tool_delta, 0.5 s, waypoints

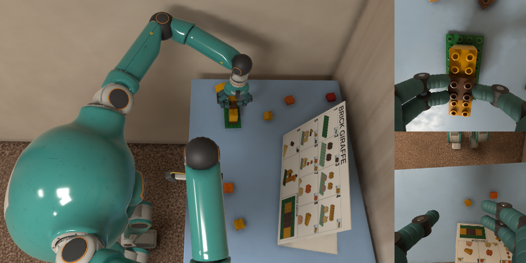R -3 899 345, 0 100 0, 3 0 100, 55, tips 0 -37 145, 12 35 146, -12 35 146. L 115 1188 828, -6 100 0, 100 6 2, 25, tips 0 23 129, 12 -20 130, -12 -20 130. Base. Camera 1253, -2 86 51, 100 2 0

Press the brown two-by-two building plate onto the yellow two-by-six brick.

R500500499500500500501t500499500i500500500m500500500 L500500501500500501519t500511501i500488500m500488500 B500500500
